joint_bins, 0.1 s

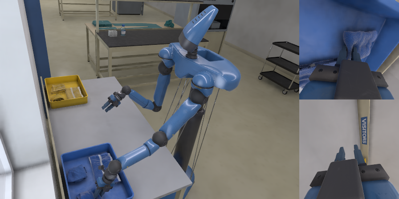R joints 12 -2 131 9 -80 -99, 540 -275 1018, 77 0 -64, 64 0 77, 31. L joints 11 45 41 6 -60 77, 764 324 859, 44 -1 -90, 90 0 44, 20. Torso joints 687. Base. Camera 954 1096 2045, -43 -73 -54, -89 44 11

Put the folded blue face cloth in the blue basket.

128 128 128 128 128 128 84 128 132 123 126 122 129 116 128 128 128 128
